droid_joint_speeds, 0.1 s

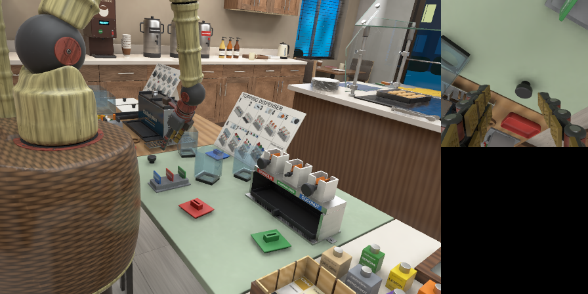R joints -10 29 37 102 92 33 -8, 510 242 886, 9 57 -82, -93 -25 -28, 60. Torso joints 331. Base. Camera -195 -728 1337, 67 65 -36, 72 -69 8

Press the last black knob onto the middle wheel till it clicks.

[-0.35, 0.56, -0.42, -0.26, -0.51, 0.23, 1.41, 0.54, 0.000, 0.000, 0.000, 0.00]
